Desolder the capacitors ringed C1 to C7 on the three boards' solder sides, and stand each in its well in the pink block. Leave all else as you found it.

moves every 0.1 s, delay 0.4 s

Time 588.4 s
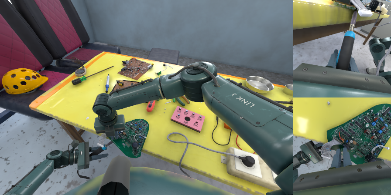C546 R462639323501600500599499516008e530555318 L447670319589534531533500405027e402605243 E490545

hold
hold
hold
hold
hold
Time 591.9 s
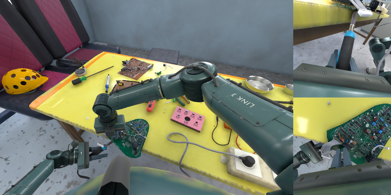C546 R462639323501600500599499516008e530555318 L447670319589535531533500405027e402605243 E490545

hold
hold
hold
hold
hold
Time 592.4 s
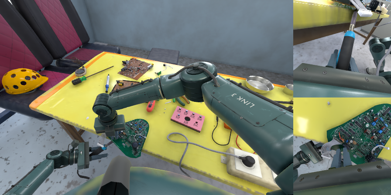C546 R462639323501600500599499516008e530555318 L447670319589535531533500405027e402605243 E490545

hold
hold
hold
hold
hold
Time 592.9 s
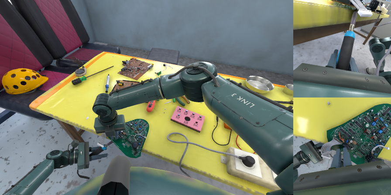C546 R462639323501600500599499516008e530555318 L447670319589535531533500405027e402605243 E490545

hold
hold
hold
hold
hold
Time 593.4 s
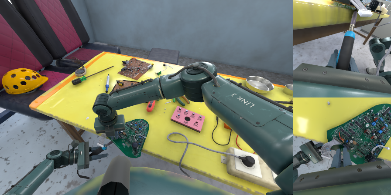C546 R462639323501600500599499516008e530555318 L447670319589535531533500405027e402605243 E490545

hold
hold
hold
hold
hold
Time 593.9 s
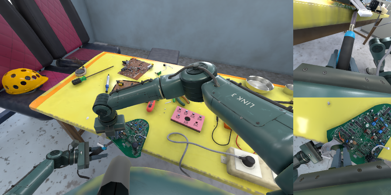C546 R462639323501600500599499516008e530555318 L447670319589535531533500405027e402605243 E490545

hold
hold
hold
hold
hold
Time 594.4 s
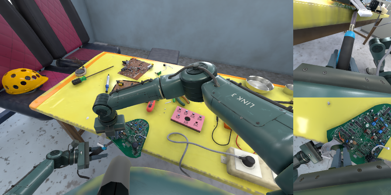C546 R462639323501600500599499516008e530555318 L447670319589535531533500405027e402605243 E490545

hold
hold
hold
hold
hold
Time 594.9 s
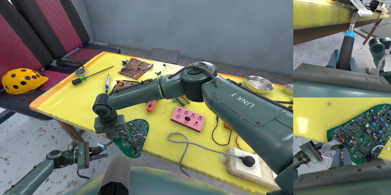C546 R462639323501600500599499516008e530555318 L447670319589535531533500405027e402605243 E490545

hold
hold
hold
hold
hold
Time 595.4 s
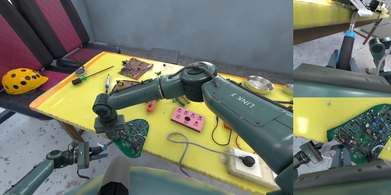C546 R462639323501600500599499516008e530555318 L447670319589535531533500405027e402605243 E490545

hold
hold
hold
hold
hold
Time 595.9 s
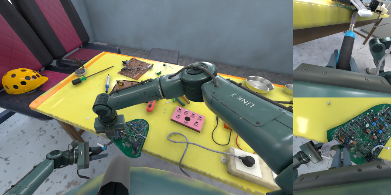C546 R462639323501600500599499516008e530555318 L447670319589534531533500405027e402605243 E490545

hold
hold
hold
hold
hold
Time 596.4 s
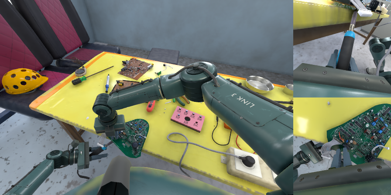C546 R462639323501600500599499516008e530555318 L447670319589535531533500405027e402605243 E490545

hold
hold
hold
hold
hold
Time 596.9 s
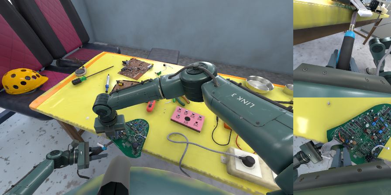C546 R462639323501600500599499516008e530555318 L447670319589535531533500405027e402605243 E490545

hold
hold
hold
hold
hold
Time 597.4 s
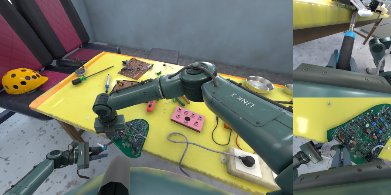C546 R462639323501600500599499516008e530555318 L447670319589535531533500405027e402605243 E490545

hold
hold
hold
hold
hold
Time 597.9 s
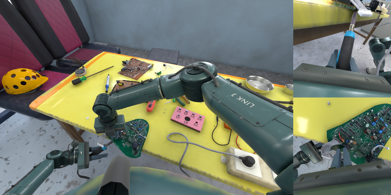C546 R462639323501600500599499516008e530555318 L447670319589535531533500405027e402605243 E490545

hold
hold
hold
hold
hold
